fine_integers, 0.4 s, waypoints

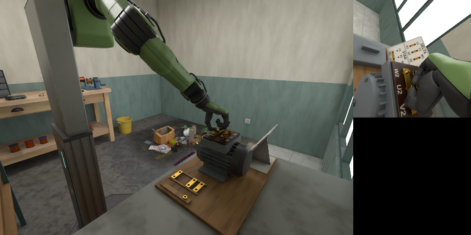R 299 -549 190, -6 -22 -97, 81 -58 8, 3, tips 18 34 105, 18 59 107, 7 43 72, -10 40 63. Base. Camera -271 -861 469, 68 66 -32, 70 -72 -1
29869,-54885,19019,26435,13461,-2253,254,1801,3355,10497,1836,5893,10727,654,4326,7166,-990,4009,6334,0,0,0

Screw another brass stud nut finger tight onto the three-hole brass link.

29771,-54828,18916,28172,10129,-1372,4,1761,3699,10431,1941,5222,10455,656,4331,6685,-989,4013,5854,-8,0,-3
